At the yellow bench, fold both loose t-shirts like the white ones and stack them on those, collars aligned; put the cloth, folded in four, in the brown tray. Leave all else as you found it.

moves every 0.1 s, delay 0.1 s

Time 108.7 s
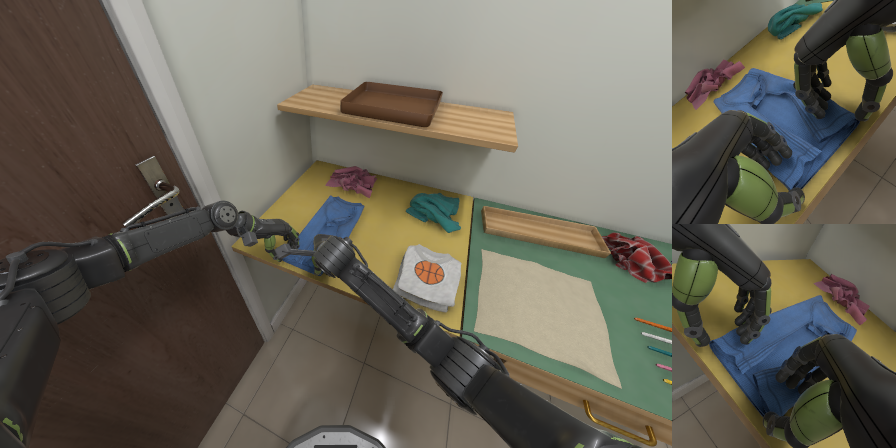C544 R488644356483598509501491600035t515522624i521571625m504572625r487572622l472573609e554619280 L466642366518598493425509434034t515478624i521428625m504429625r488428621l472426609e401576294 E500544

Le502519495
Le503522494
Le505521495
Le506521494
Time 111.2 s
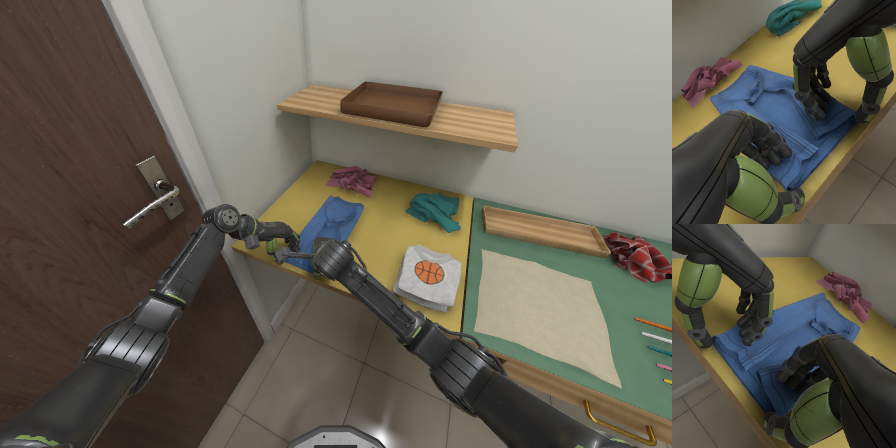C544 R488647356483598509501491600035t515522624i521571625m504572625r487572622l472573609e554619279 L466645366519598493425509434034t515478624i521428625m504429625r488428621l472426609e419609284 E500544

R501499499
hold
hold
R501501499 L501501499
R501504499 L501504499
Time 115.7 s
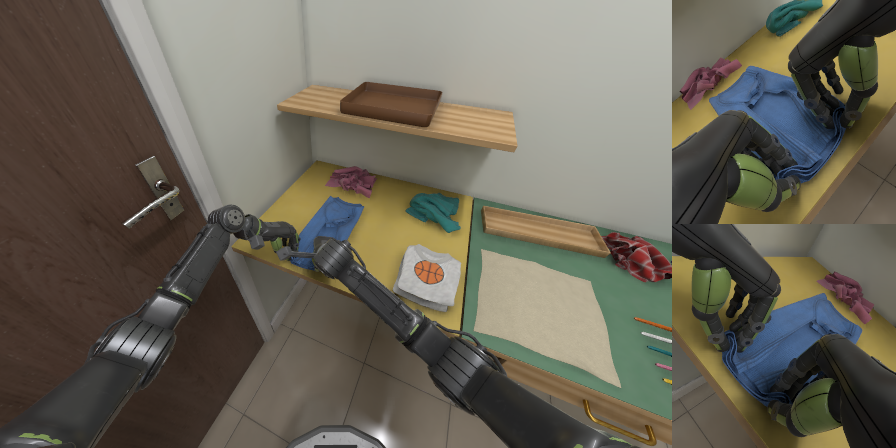C544 R488648359483598509501491600004t515535625i521552626m504555625r487555622l472551610e553619280 L468647369519598493425510434004t516464625i521447626m504444625r488445622l472448610e421609285 E500544

Rt500506500m500496501r500494500 Lt500493499m500505500r500506500
Rm500495500r500495500 Lt500497499m500505500r500506500
Rt500507498m500499499 Lt500491498m500500499
Rt500514496i499492498m500497499 Lt500486495i499508497m500501498
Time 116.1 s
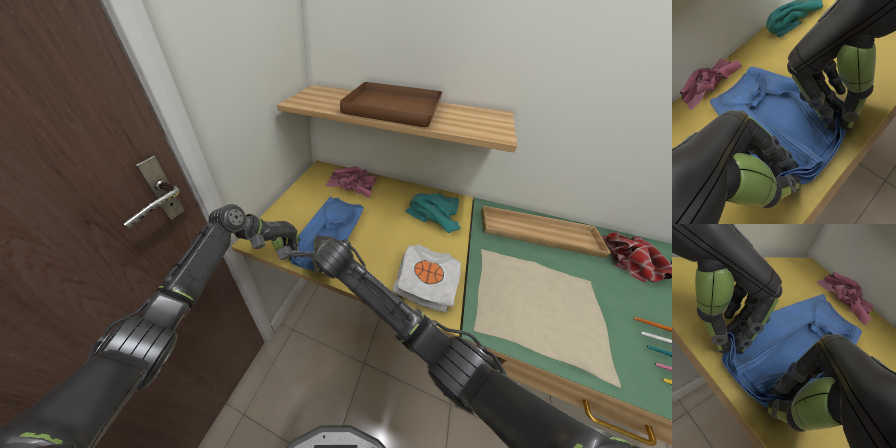C544 R488648359483598510501490600001t515535626i521550626m504552626r487549622l472549609e553619280 L469646369519598494425510434001t515465626i521449626m504448626r488451622l473451610e421609286 E500544

Rt501519493i499490496m500496498 Lt501480493i499510496m500502498r500501499
Rt501520493i499489495 Li499511496
hold
hold
R501503498 L499502499
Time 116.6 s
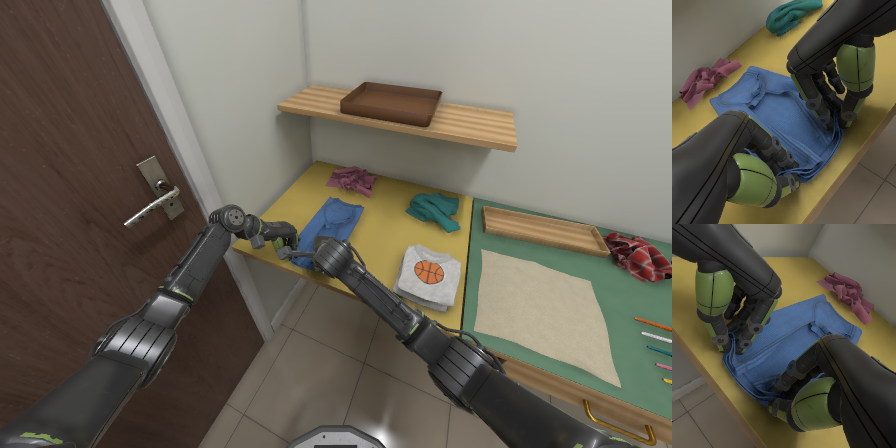C544 R488648359483598509501491600000t516537625i523551626m504552625r487548622l472549609e553619280 L469647369519598493425510434000t516463625i522448626m504447624r488453622l473451610e421609286 E500544

R501500500 L500498500
R502496501 L501494501
R503492502 L501491503
R503489503 L502489503
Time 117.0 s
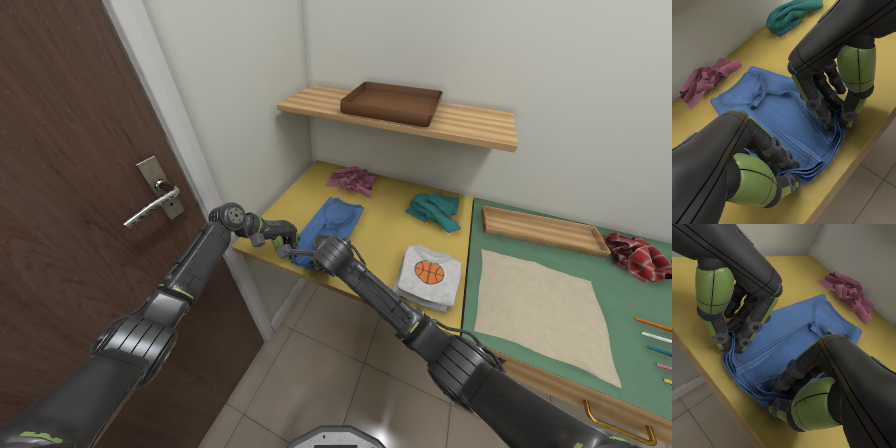C544 R488647359483598508501492600000t516537625i523551626m504553626r487547622l472549609e553618280 L469645369518598493425509434000t516463625i522448626m504447624r488453621l473451610e421608286 E500544

R502488503 L502489502
R502490502 L502490502
R501493501 L502493501
hold
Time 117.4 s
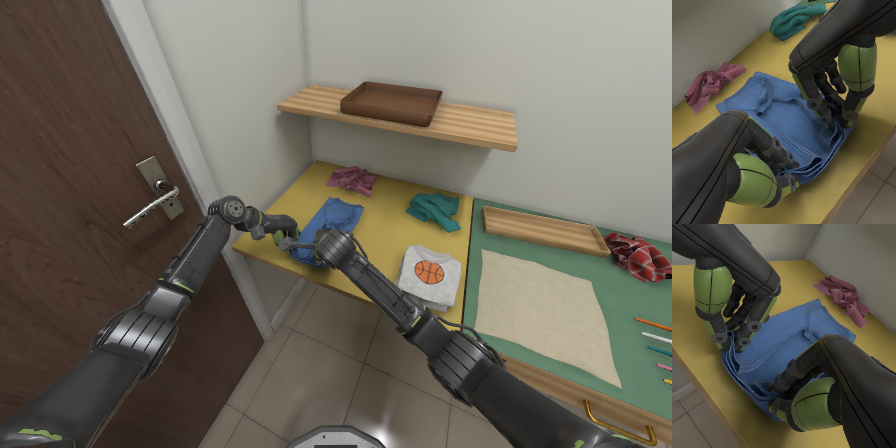C544 R489643360483598509501492600000t516537625i523551626m504553626r487547622l472549609e553617282 L469641370519598493425509434000t516463625i522448626m504447625r488453621l473451610e422606288 E500544

hold
hold
R503492502499502502500 L501491502499498501500
R505484505499504505500e503495507 L503484506498496501500
R506481507499504505500e503494507 L504481508497495501500
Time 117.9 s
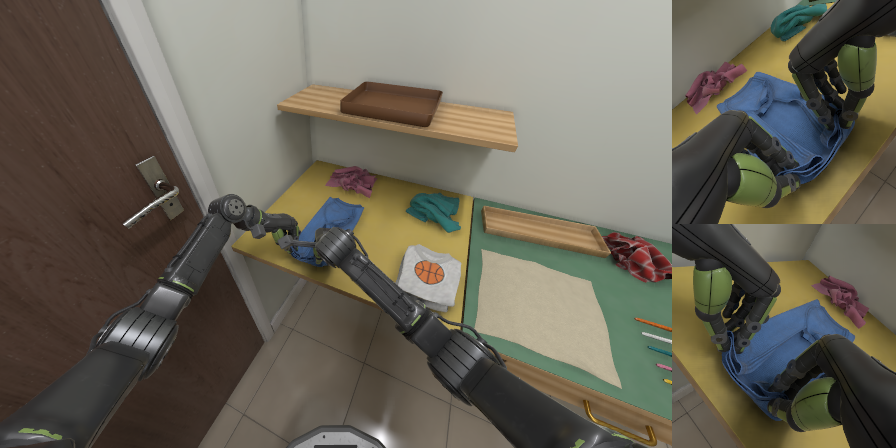C544 R489642361482598508502492600000t516537625i523551626m504553626r487547622l472549609e553617282 L469640371518598492426508433000t516463625i522448626m504447625r488453621l473451610e422606288 E500544

R507483506498504505500e500494506 L504482507497495501500
R506482506498504506500 L504482507498495500500
R505482506498504505500 L504482507498495500500
R505482506498504505500e503491510 L503482507497496501500
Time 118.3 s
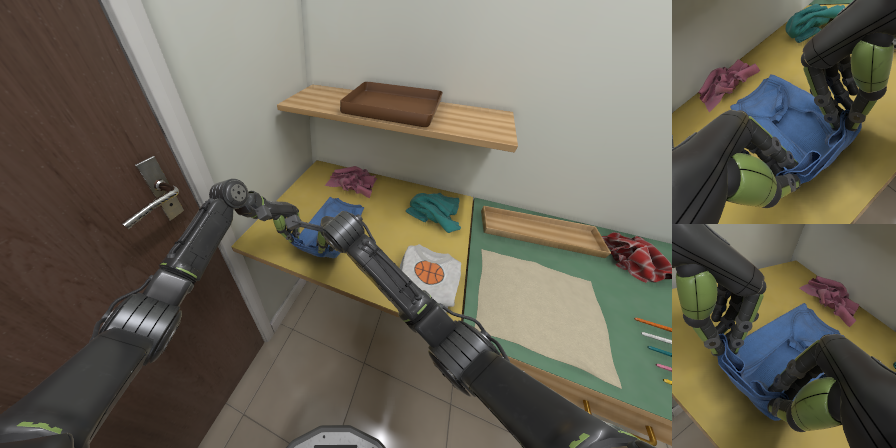C544 R491634364474596507509495599000t516537625i523551626m504553626r487547622l472549609e554614285 L471633374518598490431505428000t516463625i522448626m504447625r488453621l473451610e423602292 E500544

R505482506498505505500e508489512 L503482507497496501500
R507483507499505505500e506490510 L504482507498495501500
R506483506499504505500 L504483506498495501500
R504489503499502503500 L502489503
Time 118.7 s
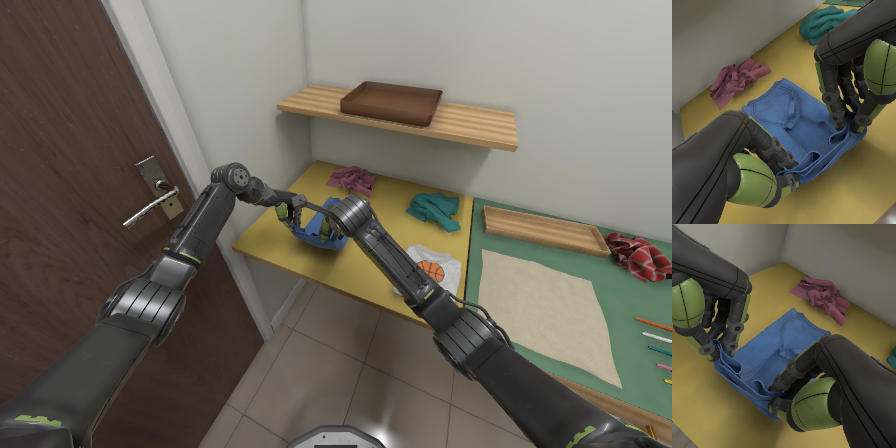C545 R493627367467594507517499599000t515537625i523551626m504553626r487547622l472549609e556610289 L472625378518597487437501423000t516463625i522448626m504447625r488453621l473451610e426596296 E500544

L501495500500499500500
R500499499
hold
hold
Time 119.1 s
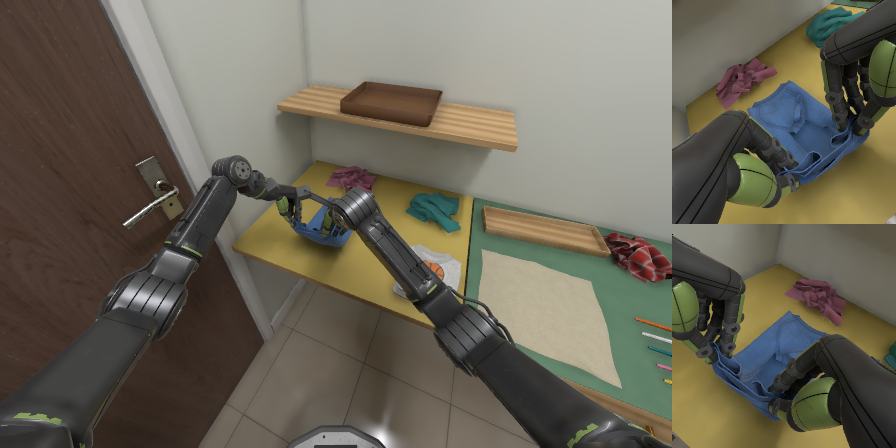C544 R494624368465594507519500598000t515537625i523551626m504553626r487547622l472549609e556609290 L472622379518597486439500421000t515463625i522448626m504447625r488453621l473451610e426595298 E500544

hold
L500499499
B505498500
B516492500
B528486500
B538482500
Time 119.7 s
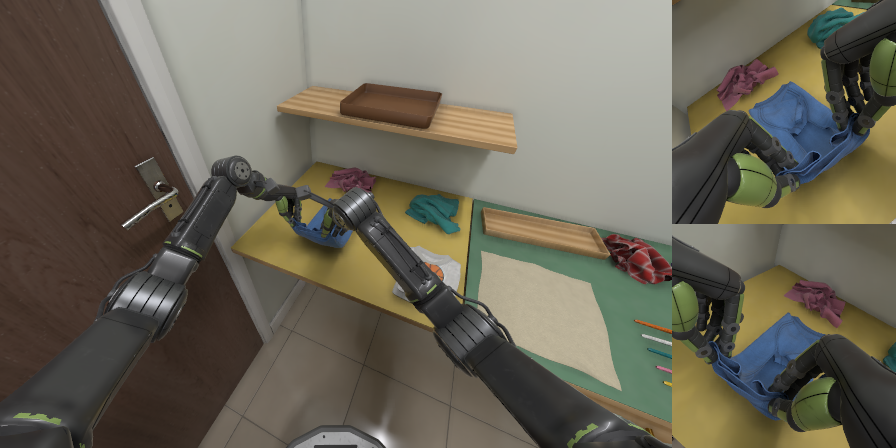C544 R494624369465594507519499598000t515537625i523551626m504553626r487547622l472549609e557610292 L473622380518597487439501421000t515463625i522448626m504447625r488453621l473451610e428595300 E500544

B544479500
B544479500
Ri497489496 B538482500
B528486500
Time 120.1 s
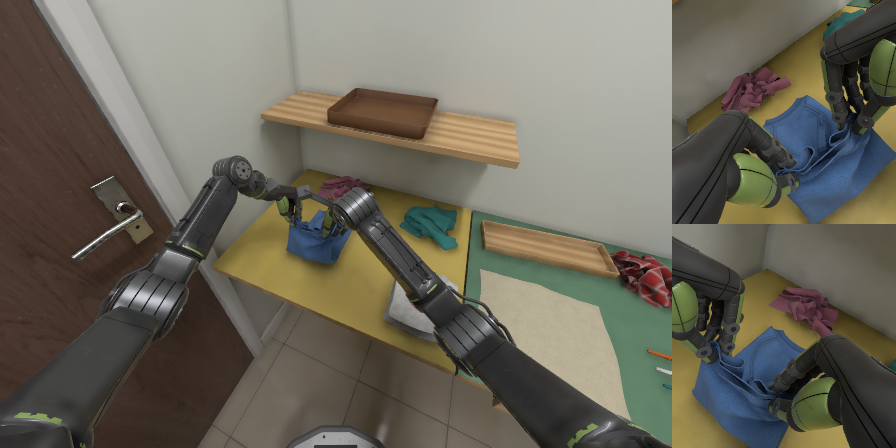C545 R494625368465593506519500598000t515537625i523551626m504553626r487547622l472549609e556609289 L472623379518597486439500421000t515463625i522448626m504447625r488453621l473451610e426595297 E500544

B515492500
hold
hold
hold
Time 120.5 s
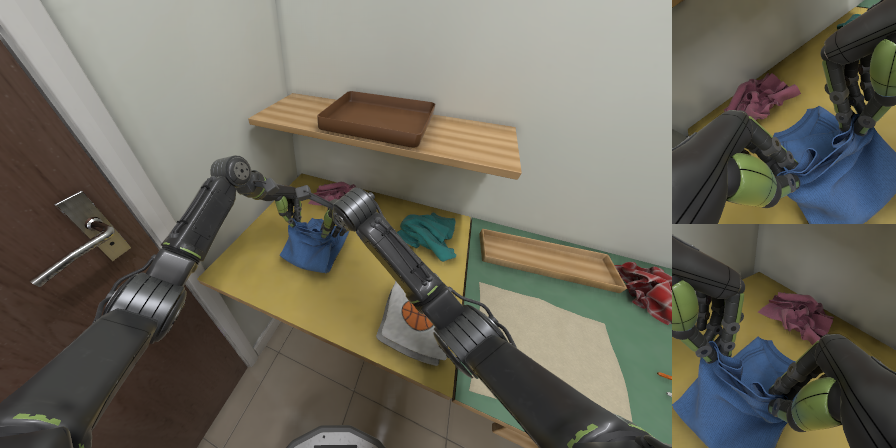C545 R494624367465593506518500598000t515536625i522550626m504553626r487547622l472549609e555610288 L472622378518597486439500421000t515463625i522448626m504447625r488453621l473451610e425595296 E500544

hold
hold
hold
hold
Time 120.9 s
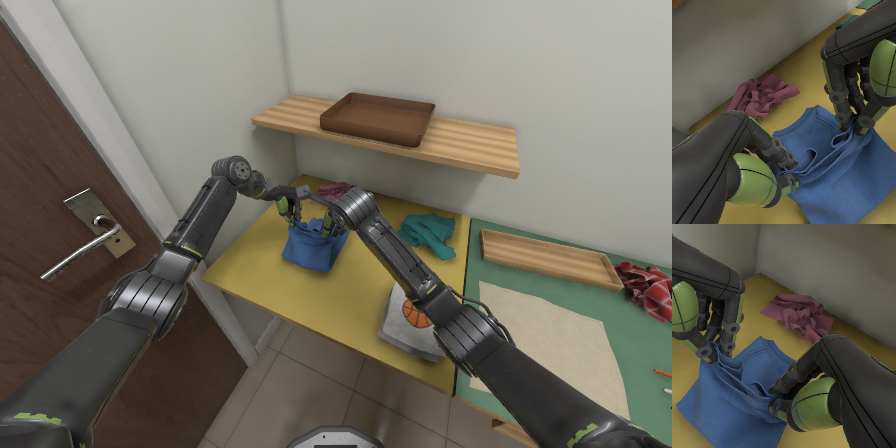C544 R494624368465594507519500598000t515536625i522550626m504553626r487547622l472549609e556609290 L472623379518597486439500421000t515463625i522448626m504447625r488453621l473451610e427595298 E500544

hold
hold
hold
hold
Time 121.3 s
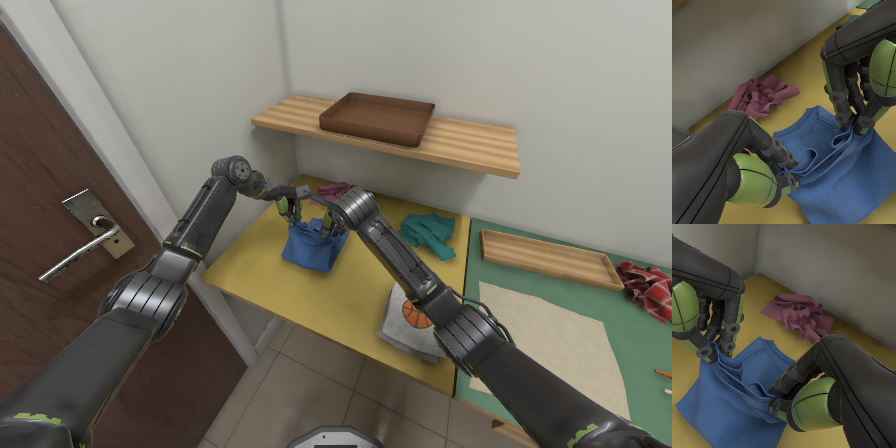C544 R494624368465594507519500598000t515536625i522550626m504553626r487547622l472549609e556609290 L472622379518597486439500421000t515463625i522448626m504447625r488453621l473451610e426595298 E500544

B501500500
B508496500
B520491500
B531486500
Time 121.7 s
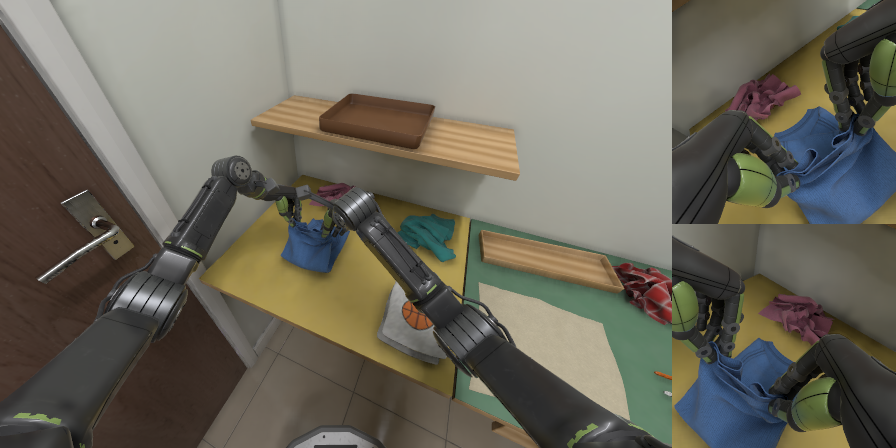C544 R494624369465594507519499598000t515536625i522550626m504553626r487547622l472549609e556610290 L473622380518597487439501421000t515463625i522448626m504447625r488453621l473451610e427595298 E500544

B535484500
B531486500
B519491499
hold
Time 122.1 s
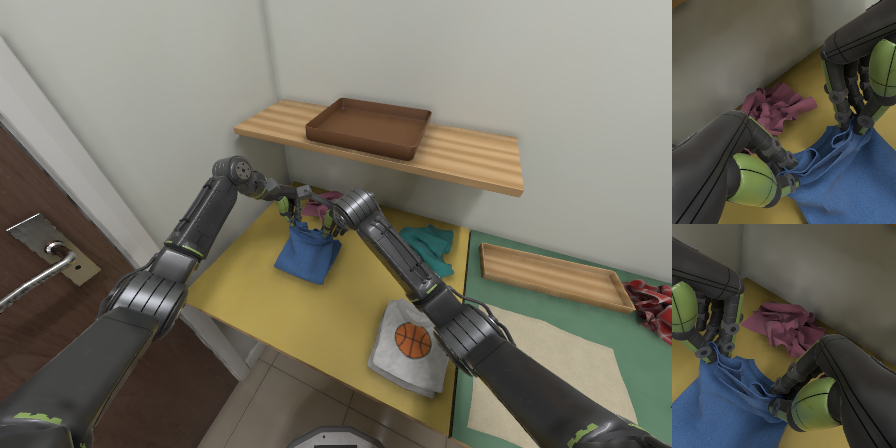C545 R494625368465593506519501598000t515536625i522550626m504553626r487547622l472549609e554609286 L472623378518597486439499421000t515463625i522448626m504447625r488453621l473451610e425594294 E500544

hold
hold
hold
hold
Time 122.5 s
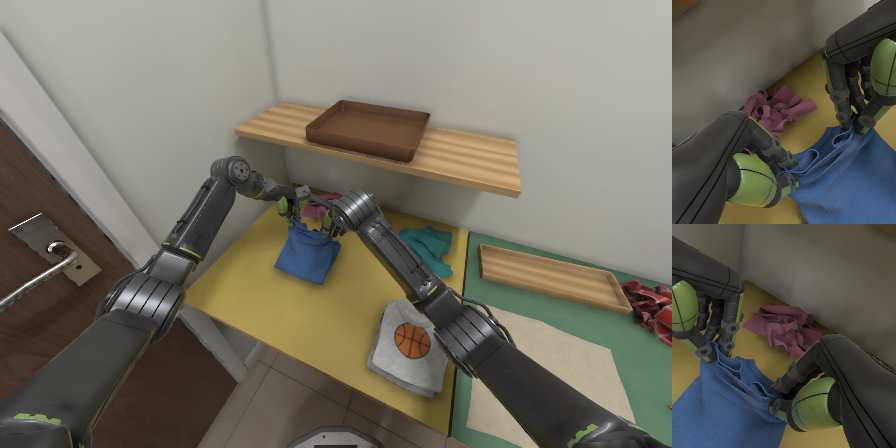C544 R494624368465594507518499598000t515536625i522550626m504553626r487547622l472549609e557610291 L472622379518597487439501421000t515463625i522448626m504447625r488453621l473451610e426595299 E500544

hold
hold
hold
hold
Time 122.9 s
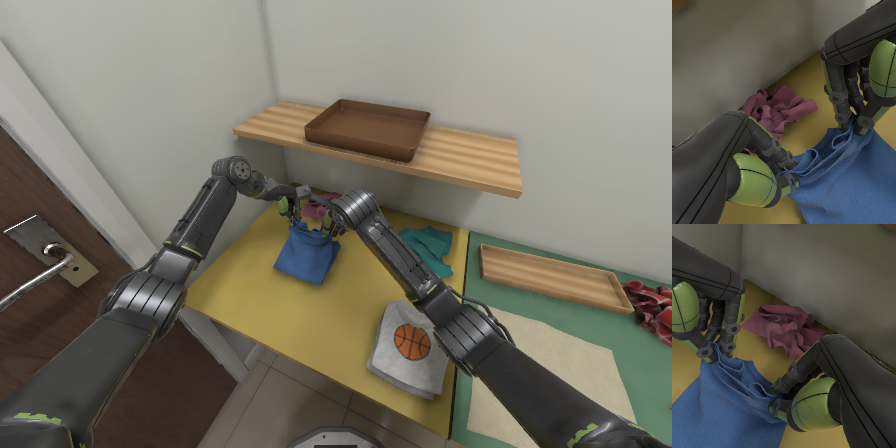C545 R494624368465593506519500598000t515536625i522550626m504553626r487547622l472549609e556609289 L472623379518597486439500421000t515463625i522448626m504447625r488453621l473451610e426595297 E500544

hold
R502504502 L502504501
R504508504 L504508503
R504509504 L504510504
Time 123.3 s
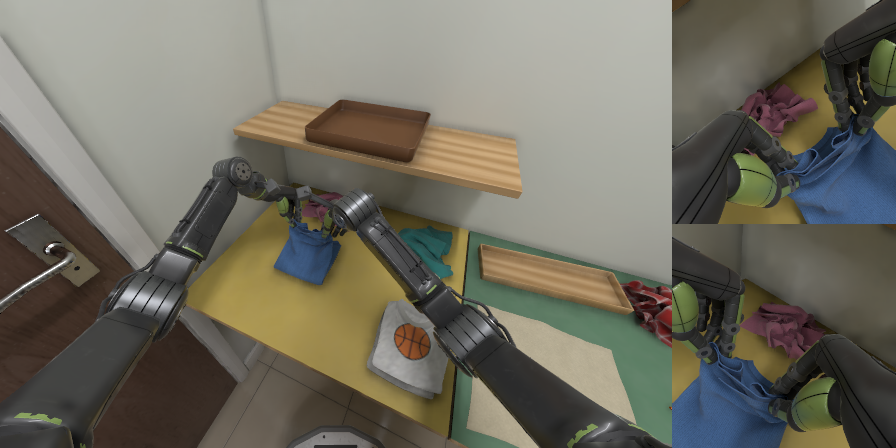C544 R494626369465594506519500598000t515536625i522550626m504553626r487547622l472549609e556609290 L473624379518597486439500421000t515463625i522448626m504447625r488453621l473451610e427595298 E500544

R504508503 L504509504
R504509503 L504509503
R504509503 L503509503
R503510504499500500500 L503510503500500502500
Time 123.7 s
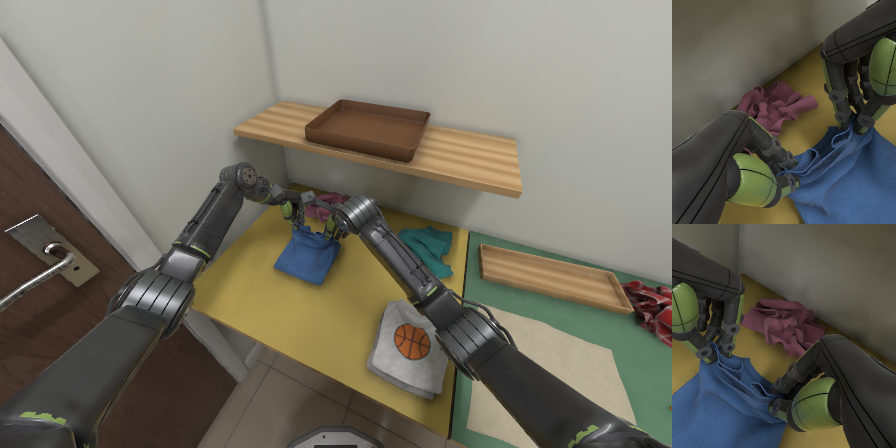C544 R496630371465594506518500598000t515536625i522550626m504553626r487547622l472549609e557610289 L474629381518597486439500421000t515463625i522448626m504447625r488453621l473451610e429595298 E500544

R503511504497499500500 L504510504499501503500
R502510504497499500500 L504510504498501503500
R503509505497499500500 L503510504498500503500
R503509504497499499500 L503510503498500503500
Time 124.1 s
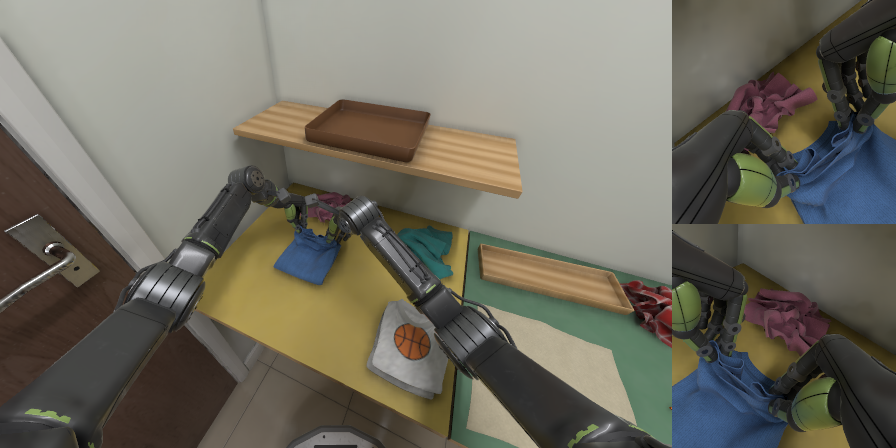C545 R497636373465594502517504598000t515536625i522550626m504553626r487547622l472549609e556610289 L475634383514598484438496422000t515463625i522448626m504447625r488453621l473451610e433593300 E500544

R503510504497499499500i498489496 L503509503498501503500
R503510504497499500500 L503510503499501503500
R503509504497499500500 L503509503499500503500
R502505502 L502505501499500502500
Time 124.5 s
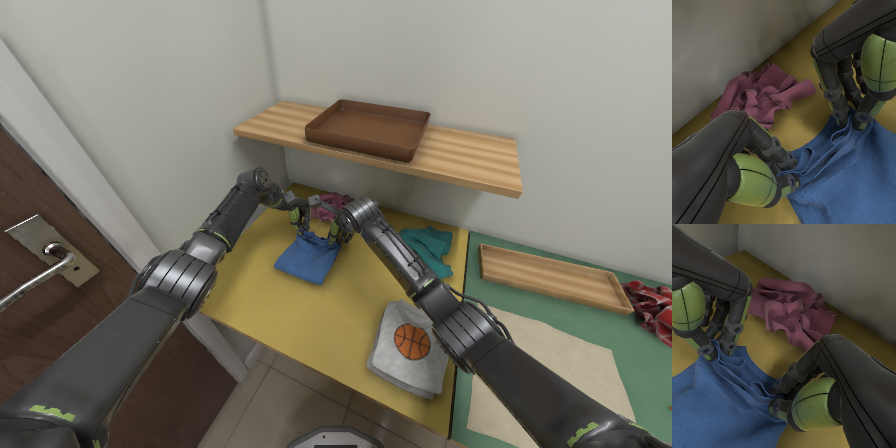C545 R498640375466594497516509598000t515537625i521550626m504553626r487547622l472549609e555609290 L476639385510598481438491422000t515463625i522448626m504447625r488453621l473451610e439588303 E500544

hold
R500499499
hold
hold
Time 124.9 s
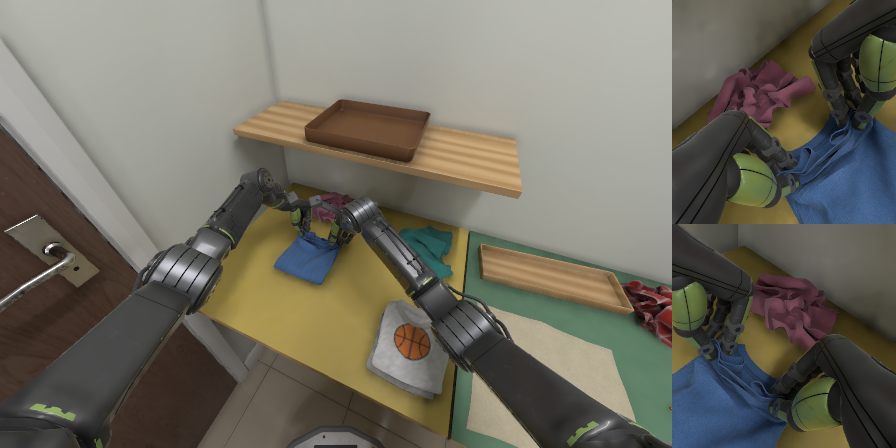C545 R498642375466594496516510598000t514537625i521550626m504553626r487547622l472549609e555608291 L477640386509598480438490423000t515463625i522448626m504447625r488453621l473451610e441586304 E500544

hold
hold
R499499499
L500498497
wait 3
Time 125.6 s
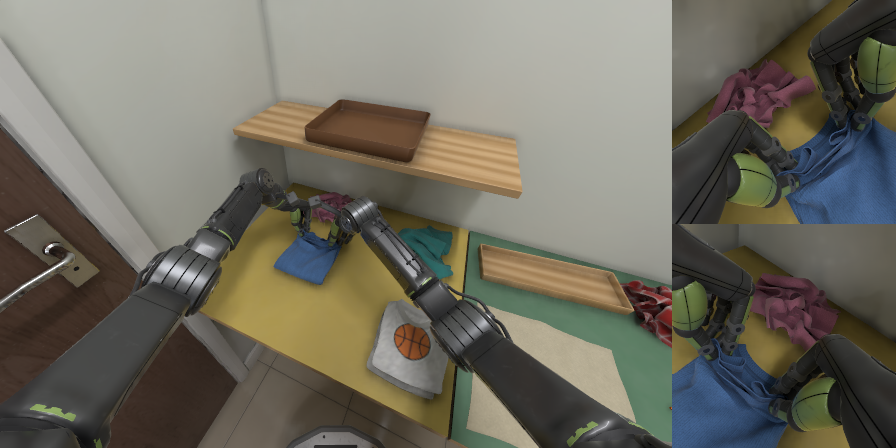C545 R498642375466594496516510598000t514537625i521550626m504553626r487547622l472549609e555608291 L476640386509598480438490422000t515463625i522448626m504447625r488453621l473451610e441587304 E500544

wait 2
R501498500501500500500t502518494i499490496m500496498r500501500l500501501 L500499500501500499500t501483494i498510496r500499500l499499500
R501498501502501500500t501508497i500500499m500503499r500508500l498507501 L501499501502499499500t500492497i498501499m500496500r499492501l499495500
R501499501502502499500t501495499i500512501m500511500r499515500l499514501 L502498500502498499500t500505499i499489501m500488501r500487501l498482501
R501499501502502499500t500489499i499516500m500511499r500516500l500521500 L501498500t500512499i499485500m500486500r500484500l499483500
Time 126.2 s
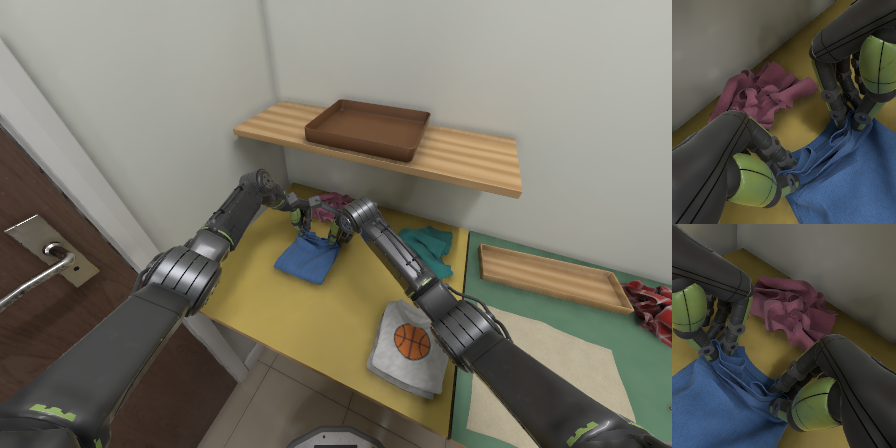C545 R498642376466594498517508598001t515537625i522552626m504555625r487551622l471552610e555608291 L477640386510598482438492422001t515462625i521447626m504445625r487449622l472448609e441587304 E500544

R501499501502501500500t500486500i499517500m500513500r501510500l502515500 L501499500502499499500t500514500i500484500m500488500r501490499l501485500
R501499502502501500500t500491500i500510499m500507500r501509500l502507499 L502499501502499498500t500509500i500491499m500494500r500492499l501493499
R502499502502502499500i500504499l501502499 L501499500502498498500r500494500l501496499
R501499501502502499500 L502497501
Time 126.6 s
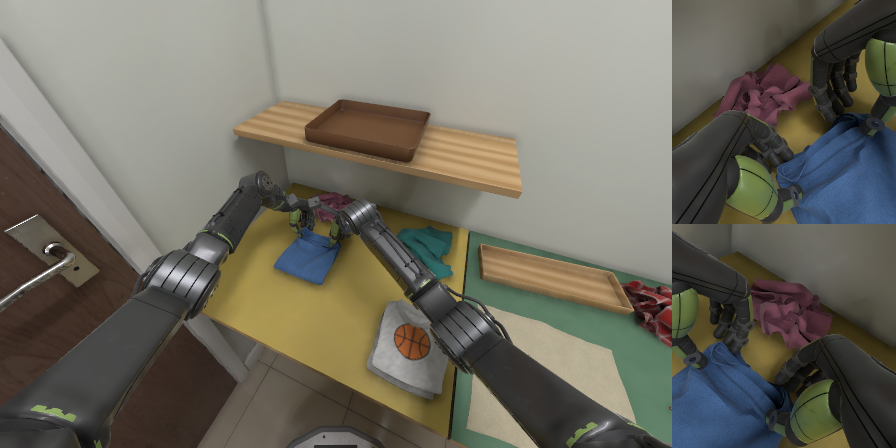C545 R499642377467594502519505598028t515525624i521569625m504568625r488566622l473569609e554608290 L477640388512598484440495420028t515475624i521431626m504431625r488435621l472431610e440588303 E500544

R501499501502502500500i500499500 L501499500502499499500
R500499501502501500500l500501500 L502498500502499499500
R500499500t500501500
hold
